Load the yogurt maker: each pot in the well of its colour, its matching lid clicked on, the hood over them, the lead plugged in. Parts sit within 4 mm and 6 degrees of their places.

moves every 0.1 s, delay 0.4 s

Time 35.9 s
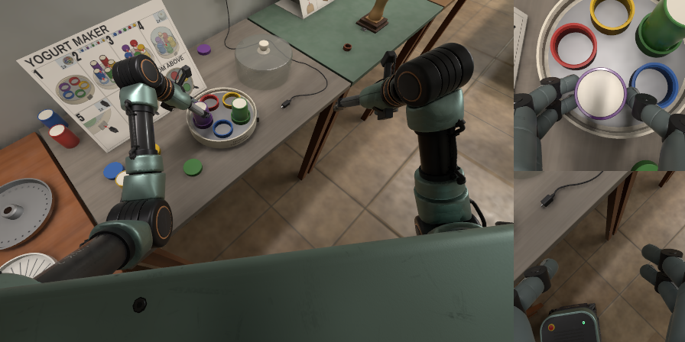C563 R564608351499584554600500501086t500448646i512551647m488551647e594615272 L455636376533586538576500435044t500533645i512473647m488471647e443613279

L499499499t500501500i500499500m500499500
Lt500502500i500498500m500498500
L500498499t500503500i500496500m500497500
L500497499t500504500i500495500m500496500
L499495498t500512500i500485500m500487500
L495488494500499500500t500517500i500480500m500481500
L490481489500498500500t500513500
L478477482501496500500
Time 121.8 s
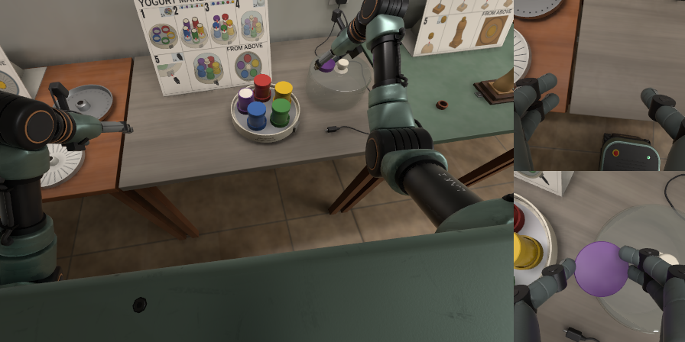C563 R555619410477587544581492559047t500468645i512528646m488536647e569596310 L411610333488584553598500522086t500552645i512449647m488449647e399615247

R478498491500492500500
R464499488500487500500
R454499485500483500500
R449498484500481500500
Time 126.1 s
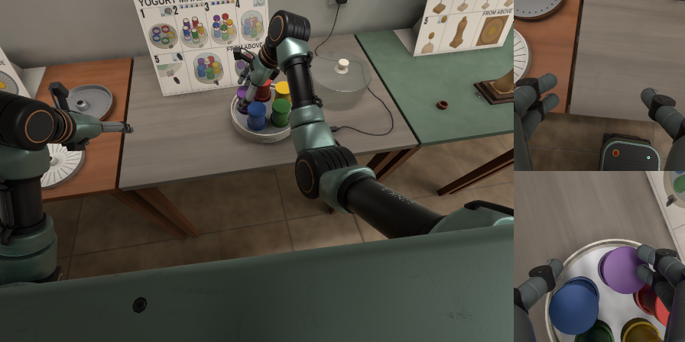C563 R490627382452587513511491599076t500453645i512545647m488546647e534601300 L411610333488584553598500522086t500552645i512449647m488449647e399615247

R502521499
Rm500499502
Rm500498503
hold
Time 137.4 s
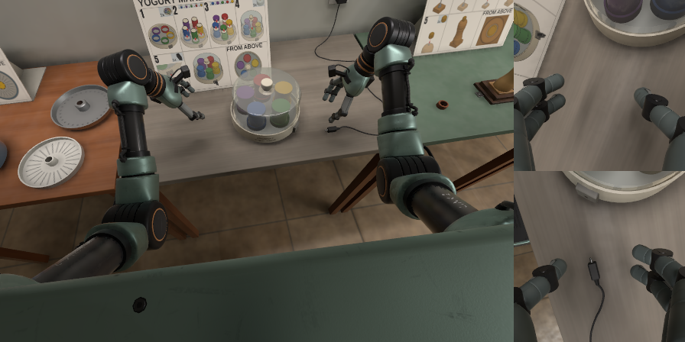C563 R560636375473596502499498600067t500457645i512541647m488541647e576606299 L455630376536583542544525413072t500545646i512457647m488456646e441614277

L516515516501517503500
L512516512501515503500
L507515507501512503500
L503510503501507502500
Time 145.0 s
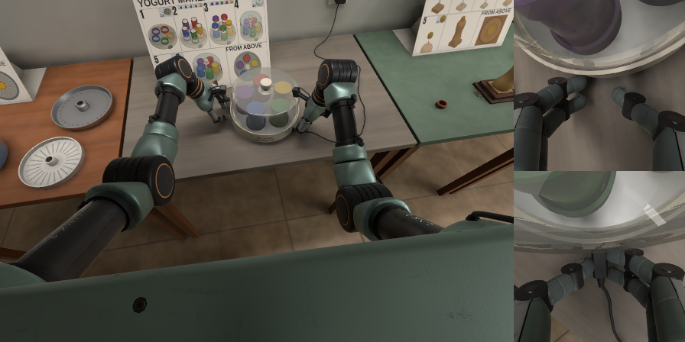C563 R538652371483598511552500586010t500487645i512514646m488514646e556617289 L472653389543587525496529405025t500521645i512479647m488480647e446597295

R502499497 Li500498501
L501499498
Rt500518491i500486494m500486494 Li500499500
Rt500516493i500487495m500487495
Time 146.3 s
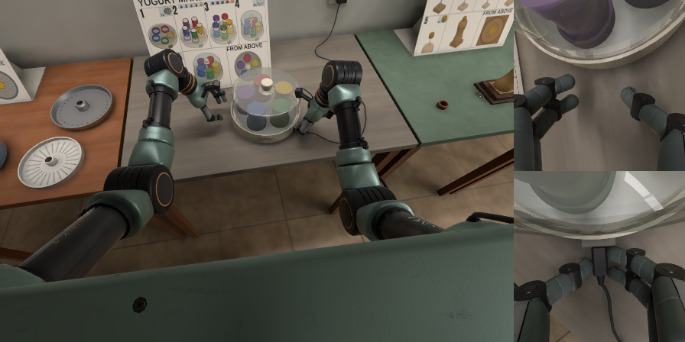C563 R540652369481598511551500586015t500484645i512516647m488516647e559617286 L469645385543587525495530405046t500531645i512467646m488470647e446601291

R510474493506500501500t500493500 L495490493
R515470490512500502500
R519468486515500503500
R520468485516500503500
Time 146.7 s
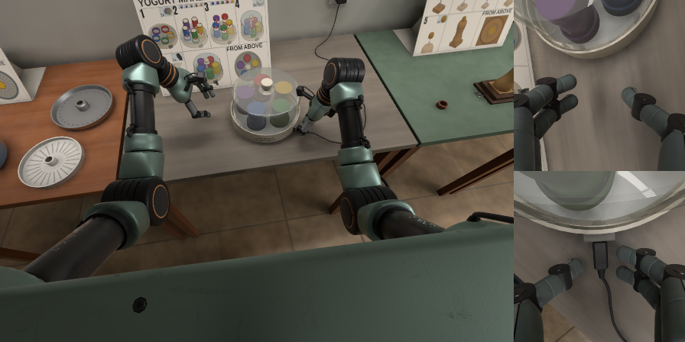C563 R540649369481597512551500586039t500472645i512527647m488527647e559617287 L462631377543587525495530405045t500532645i512469647m488470647e443606287

R521469486516500503500 L500498499
R519470487515500502500
R514475489511500502500
R509482492506500501500
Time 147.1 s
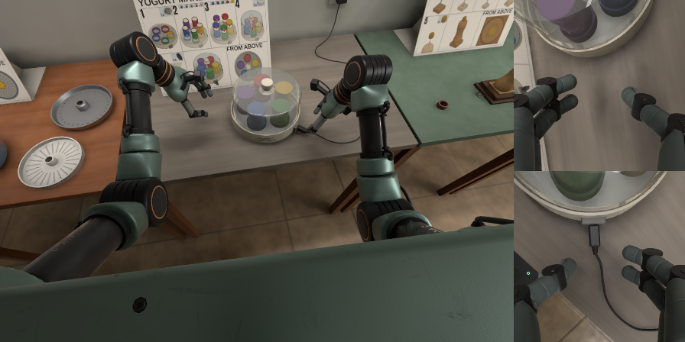C563 R547636365478593528552486585047t500468645i512531647m488531647e568620281 L461630376544587525495529405045t500532645i512469647m488470647e442606287

R505491496
hold
R500499499
hold
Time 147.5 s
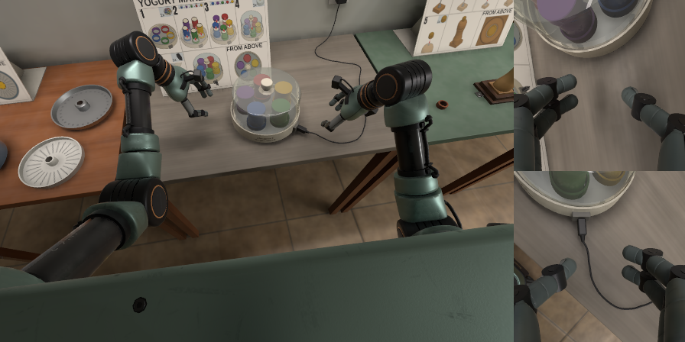C563 R554625361476586546552472580047t500468645i512532647m488531647e587619272 L461630376544587524495529405045t500532645i512469647m488470647e441606287

hold
hold
hold
hold
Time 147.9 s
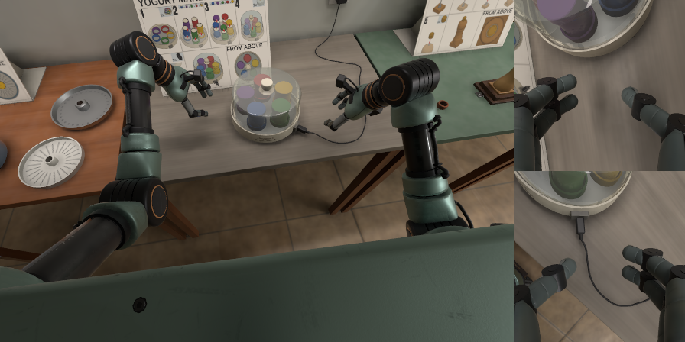C563 R555623360476585546552471580047t500468645i512532647m488531647e591618271 L461630376544587524495529405045t500532645i512469647m488470647e442606287

hold
hold
hold
hold
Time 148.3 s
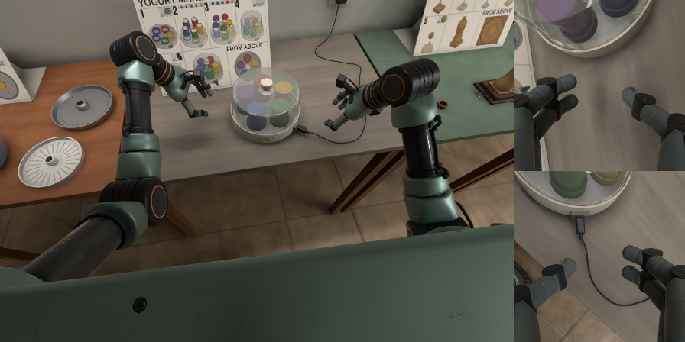C563 R555623360476585546552471580047t500468645i512532647m488531647e591618271 L461630376544587525495529405045t500532645i512469647m488470647e442606287

hold
hold
hold
hold
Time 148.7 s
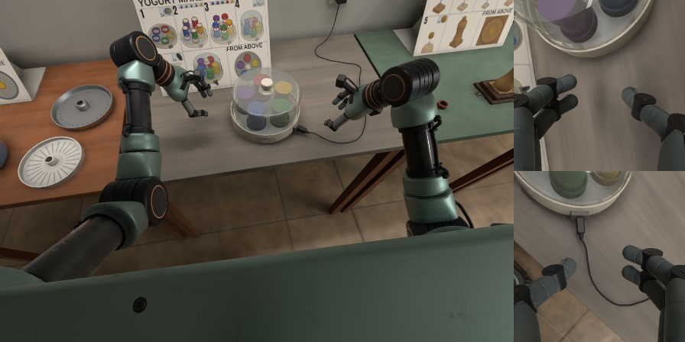C563 R555623360476585546552471580047t500468645i512532647m488531647e591618271 L461630376544587524495529405045t500532645i512469647m488470647e442606287

done
